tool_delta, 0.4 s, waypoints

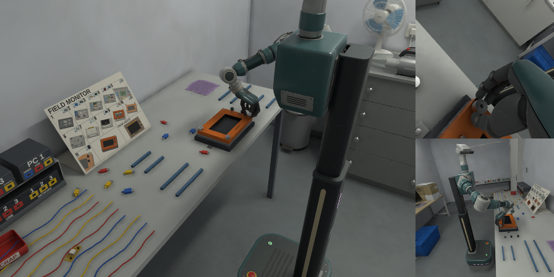R 184 844 1435, 0 100 0, 97 0 -25, 19, tips 16 30 125, 24 64 125, 6 64 125, -10 40 58, -22 40 53. Base. Camera 1715, -1 57 82, 100 2 0

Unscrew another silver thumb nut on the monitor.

R501501500500500604506t500498499i500502500m500504500r500500503l501500502 B500500500
